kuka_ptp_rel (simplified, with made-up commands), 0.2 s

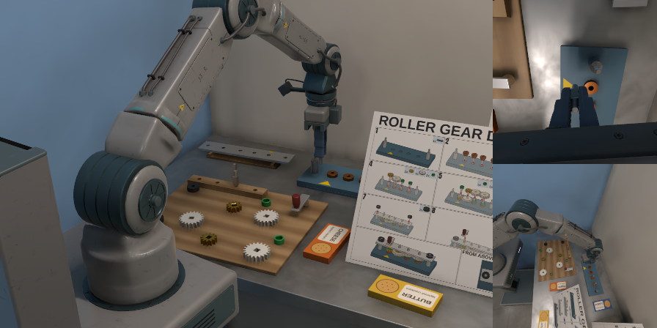R joints -6 52 -9 73 8 55 72, 689 17 94, 0 0 -100, 97 25 0, 9. Torso joints 596. Base. Camera -538 -693 765, 72 54 -44, 58 -81 -5

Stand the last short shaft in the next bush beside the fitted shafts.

PTP_REL {A1 3.28, A2 3.56, A3 0.25, A4 -6.26, A5 -0.01, A6 2.44, A7 -3.16}
GRIP(0.0)
